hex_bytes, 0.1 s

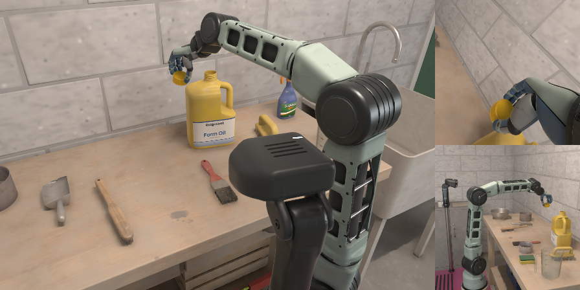R -111 374 978, -17 96 20, -75 -26 60, 41, tips 13 12 104, 17 64 105, 3 66 105, -11 60 102, -23 61 92. Camera 1560, 0 54 84, 100 -1 0

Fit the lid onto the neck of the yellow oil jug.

6FA829785883828807AE0800800800800800800800800800800800800800800800
